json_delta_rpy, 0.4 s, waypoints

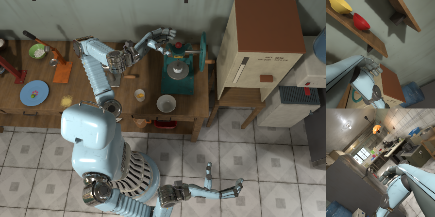R 564 -91 586, 42 90 -11, 90 -43 -5, 108, tips 16 23 126, 25 155 127, 7 155 127, -11 156 122, -28 156 103. L 327 404 764, 98 -14 -13, -11 -97 24, 108, tips 16 -23 126, 25 -155 127, 7 -155 127, -11 -156 122, -28 -156 103. Camera 366 -231 1571, -6 38 -92, 100 6 -4

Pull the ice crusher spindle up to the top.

{"right": {"position": {"x": 0.0, "y": 0.5, "z": -94.9}, "rotation": {"roll": 0.1, "pitch": 0.0, "yaw": 0.0}}, "left": {"position": {"x": 0.3, "y": 0.4, "z": -93.7}}}
